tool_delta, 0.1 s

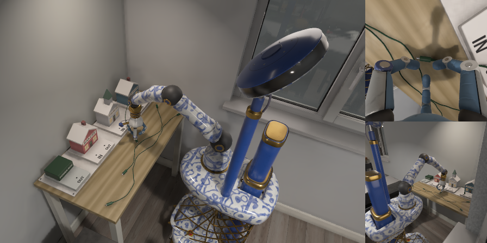R -172 1238 1160, 2 99 -12, -2 12 99, 30, tips 0 -23 133, 20 11 132, -20 12 132. Base. Camera 1277, 6 68 73, 100 -9 0

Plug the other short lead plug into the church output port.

R498496503490502507501t500500501i500500500m499501500 B500500500
